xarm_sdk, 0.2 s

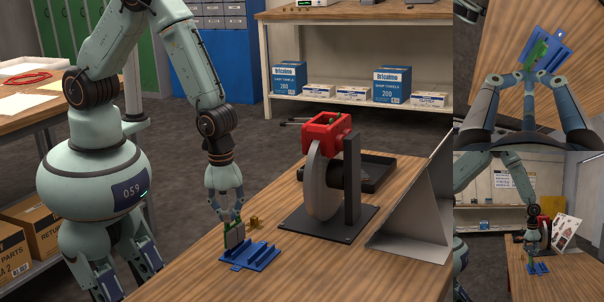R 433 -35 113, 0 0 -100, 100 1 0, 0, tips 0 -10 145, 5 5 144, -5 5 144. Base. Camera 1156 -985 749, -56 75 -36, 82 56 -10
arm.set_servo_cartesian([433.2, -35.3, 113.2, -180.0, -0.1, 90.4])
arm.set_gripper_position(0)
arm.move_thumb(0.0, -10.1, 145.2)
arm.move_index(4.7, 4.8, 144.3)
arm.move_middle(-5.2, 4.7, 144.1)
base.move(0.0, 0.0, 0.0)

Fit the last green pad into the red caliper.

arm.set_servo_cartesian([433.3, -35.3, 125.9, -179.9, -0.2, 90.4])
arm.set_gripper_position(183)
arm.move_thumb(0.0, 16.0, 126.9)
arm.move_index(-23.0, -13.6, 117.0)
arm.move_middle(23.3, -13.4, 117.4)
base.move(-0.2, 0.0, 0.0)
